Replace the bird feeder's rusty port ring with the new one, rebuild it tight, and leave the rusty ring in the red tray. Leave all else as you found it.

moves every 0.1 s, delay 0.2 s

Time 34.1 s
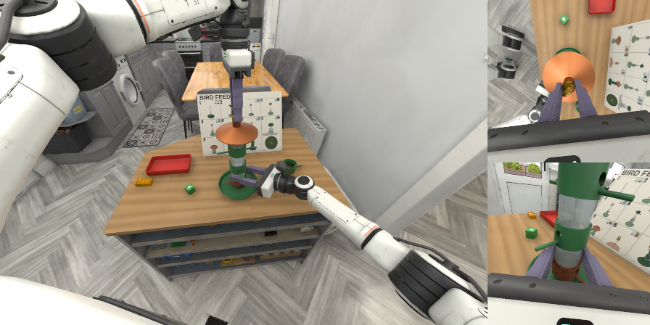C542 R490618365417525550552500586054e576584265 L493558364500600500458500591027e443506310 E516542

L500500499500446500500
L501500499500446499500
L501500499500446499500e500494497
L501500499500446500500
L501500499500446500500
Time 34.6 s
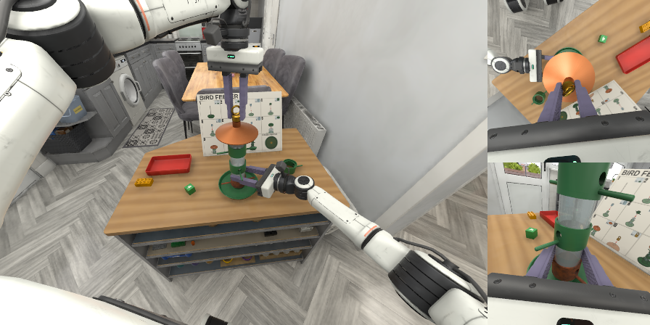C542 R490618365417525550552500586054e577584265 L492558364500600500401500511027e443504309 E516542

L501500499500446499500
L501500499500446499500
L501500499500446500500
L502500499500446500500
L501500500500446499500
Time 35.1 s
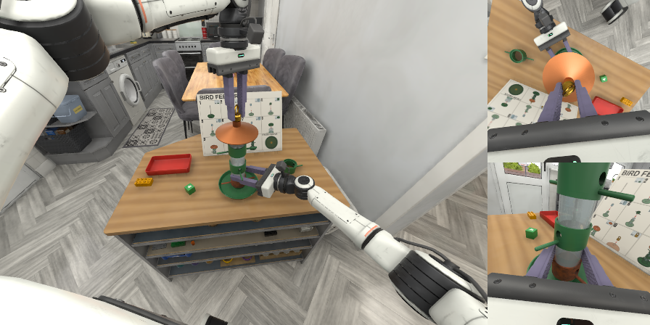C542 R490618365417525550552500586054e577584265 L492557364500600500438500421027e444502308 E516542

L501500500500446500514e502493496
L501500500500446500500
L502500499500449500500
L500500500500468500500
hold
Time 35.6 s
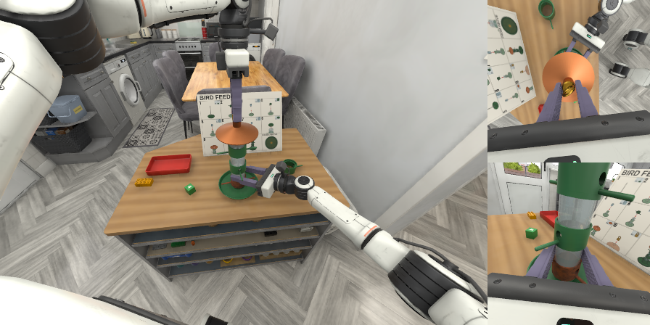C542 R490618365417525550552500586054e576584265 L493558364500600500535500406041e445500307 E516542

L500500500
L500500500500500500500
hold
hold
L500500500500522500500
L500500500500544500500
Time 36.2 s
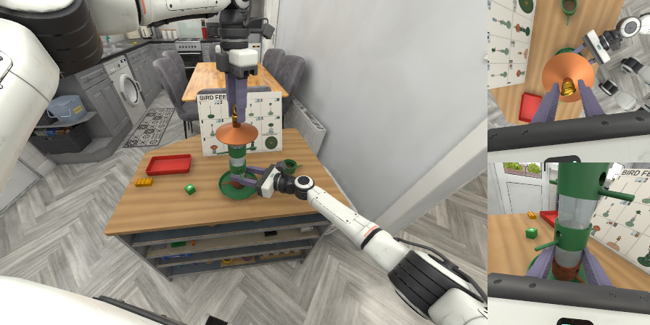C542 R490618365417525550552500586054e576584265 L493558364500600500552500414041e445499306 E516542

L500500500500551500500
L500501500500552500500
L500501500500552500500
L500500500500552500500
L500500500500552500500
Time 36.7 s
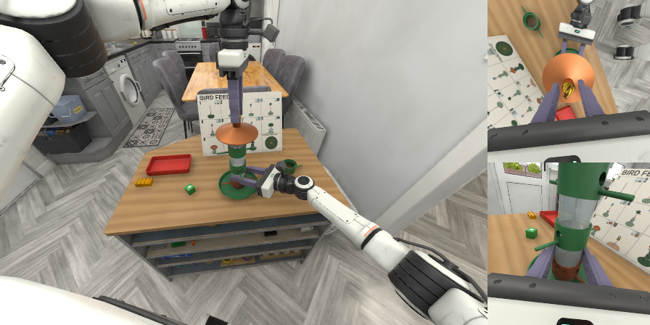C542 R490618365417525550552500586054e576584265 L493558363500600500464500407041e444502308 E516542

L500500500500552500500
L500500500500552500500
L500500501500552500500e499502499
L500500500500552500500
L500500500500552500500
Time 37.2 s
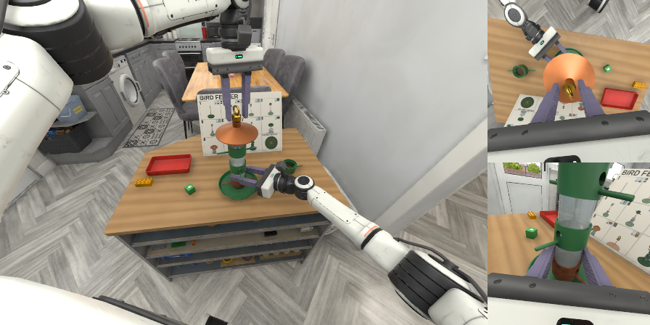C542 R490618365417525550552500586054e577584265 L493558364500600500402500479041e443504309 E516542

L500500500500552500500
L500500500500551499500
L500500500500551500500
L500500500500552500500
L500501500500552500500
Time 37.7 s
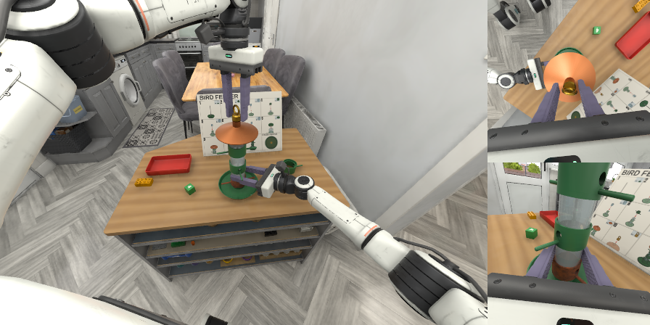C542 R490618365417525550552500586054e577584265 L493557363500600500428500569041e443506310 E516542

L500500500500552500500
L500500500500552500500
L500500500500552500500e501500500
L500500500500552500500
L500500501500552500500
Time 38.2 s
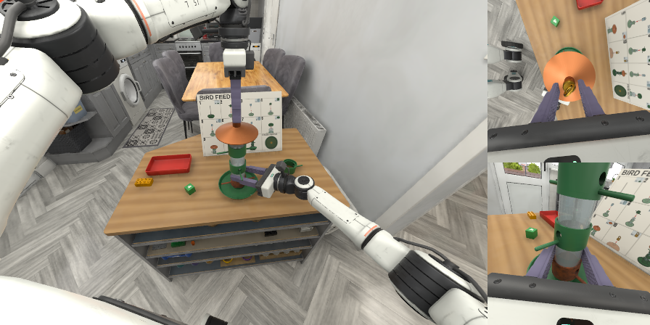C542 R490618365417525550552500586054e577584265 L493557363500600500518500598041e442507310 E516542

L500500501500552500500
L500500500500552500474
L500500500500552500500
L500501500500549500500
L500500500500533500500
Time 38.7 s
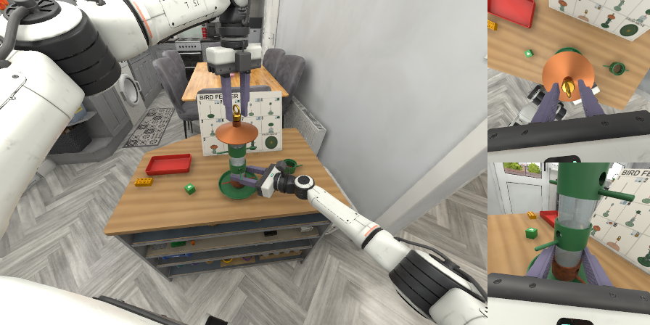C542 R490618365417525550552500586054e577584265 L493557364500600500592500540033e442509311 E516542

L501500500500515500500
L501500500500505500500
hold
hold
L501500500500496500500
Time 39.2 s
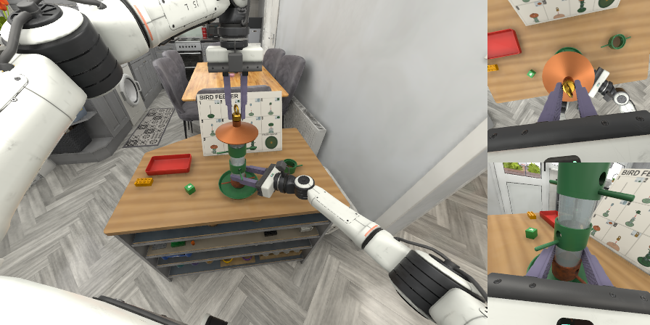C542 R490618365417525550552500586054e577584265 L493557363500600500600500509027e442509311 E516542

L501500500500478500500
L501500500500458500500
L501500500500449500500
L501500500500448500500e502494499
L500500500500448500500
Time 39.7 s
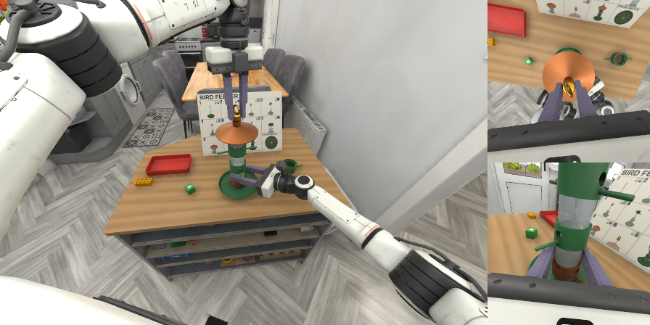C542 R490618365417525550552500586054e577584265 L493557364500600500582500557027e442509311 E516542

L500500500500447500500
L500500500499447500500
L500500500500447500500
L500500499500448500500
L500500499499448500500
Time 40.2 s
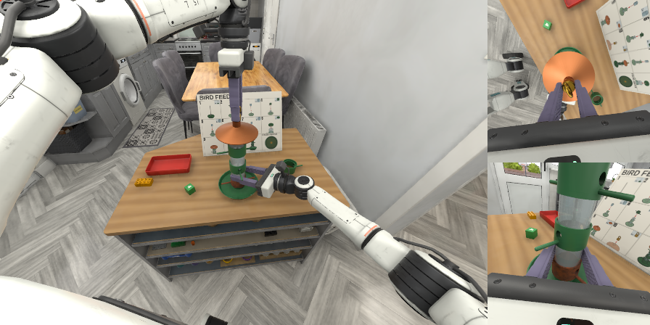C542 R490618365417525550552500586054e577584265 L493557364500600500497500600027e442507310 E516542

L500500499499447500500
L500500499499447500500e501494497
L500500498499448500500
L500500498500448500500
L501500498499447500500
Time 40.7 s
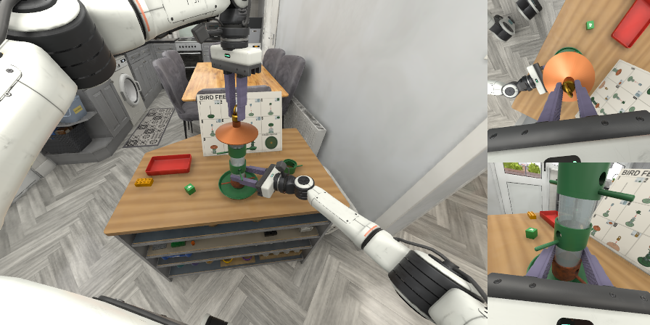C542 R490618365417525550552500586054e576584265 L493558364500600500415500552027e443505309 E516542

L501500499499447499500
L501500499499448500500
L501500498500448500500
L501500498500447499500
L501500499500447499500
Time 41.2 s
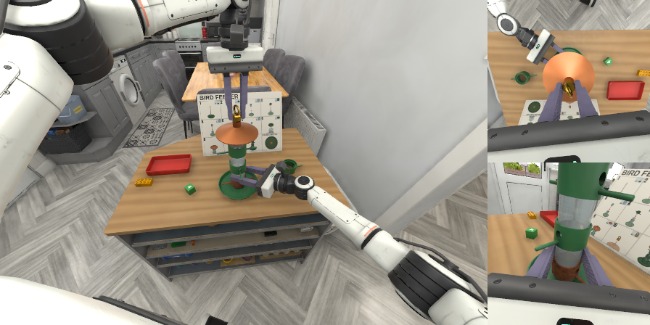C542 R490618365417525550552500586054e576584265 L492557364499600500410500457027e443503309 E516542

L502499499499448499500
L502499499500448499500e504493497
L502498499500448500500
L502497499500447500500
L501496500500447500500
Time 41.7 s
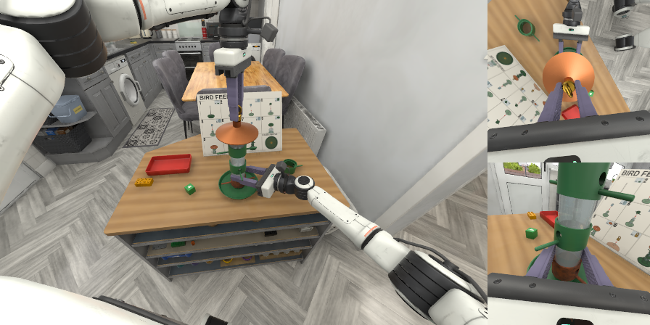C542 R490618365417525550552500586054e577584265 L492557364500600500487500401027e444501307 E516542

L501497500500451499500
L501498500500470499500
hold
L501499500500498500500
hold
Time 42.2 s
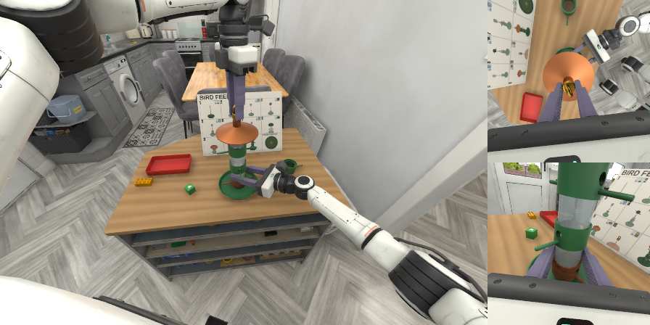C542 R490618365417525550552500586054e577584265 L492556364500600500551500414027e445499306 E516542

hold
L501493499
L498488497500503499500
L488490491500512500500
L477496485500523500500
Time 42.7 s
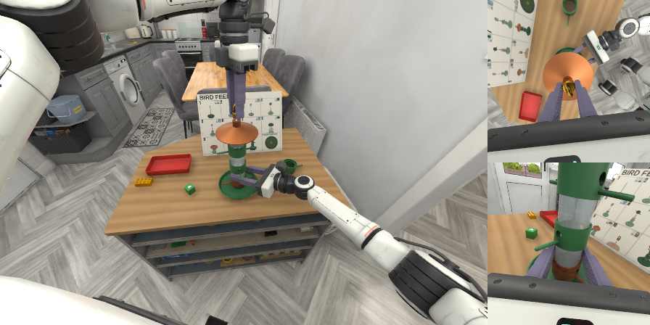C542 R490618365417525550552500586054e576584265 L492554363500600500551500414027e445498306 E516542

L470498481500536500500
L467499478499547500500
L466499476499551500500e454498490
L466499476499552500500
L466500476500552500500
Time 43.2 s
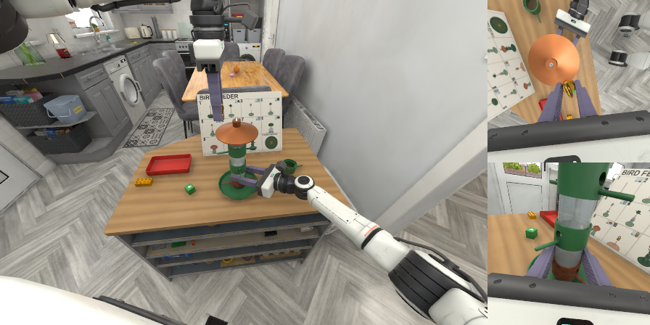C542 R490618365417525550552500586054e577584265 L477553352500600500482501402027e422495301 E516542

R500499500 L466501477500552501500
R500493500e506493503 L467501477499552501500
R500485500e510489505 L467503476499552501500
R500475501 L469510477499552500500
R500469500500499500500 L471518479500552500500
